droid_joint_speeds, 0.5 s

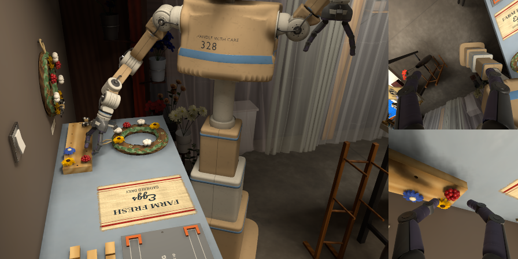R joints -12 39 -1 91 -23 -52 -15, 348 -524 940, 41 -29 -86, 58 81 0, 56, tips 0 -37 146, 0 36 146. L joints -2 146 25 110 -79 58 -139, 274 384 1442, 0 0 -100, 0 -100 0, 126, tips 0 75 146, 0 -74 147. Torso joints 748. Base. Camera 1487 227 1719, -86 -21 -46, -25 97 3

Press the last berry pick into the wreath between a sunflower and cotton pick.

[0.18, -0.03, -0.14, -0.35, 0.13, 0.19, -0.14, 0.55, 0.000, 0.000, 0.000, 0.000, 0.000, 0.000, 0.00, 0.00, 0.00, 0.00, 0.00, 0.00, 0.00, 0.00, 0.000, 0.000, 0.000, 0.000, 0.000, 0.000, 0.000, 0.000, 0.000, 0.000]
